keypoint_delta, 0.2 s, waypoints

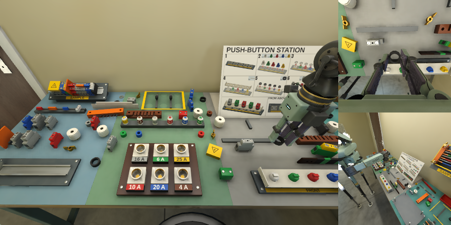R 340 367 281, 0 100 0, 100 0 -3, 30. Base. Camera 483, 0 69 73, 100 0 0

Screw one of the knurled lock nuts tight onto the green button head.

R509488476510500483486500517 B500500500
